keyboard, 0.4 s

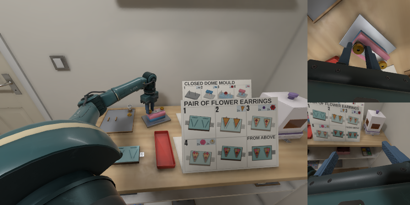R 433 158 -134, 15 34 93, 92 -38 -1, 110. L -24 399 568, 0 100 -1, 64 1 77, 33. Base. Head 44 31. Camera 1285, 0 51 86, 100 0 0

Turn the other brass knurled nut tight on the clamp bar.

L> q50
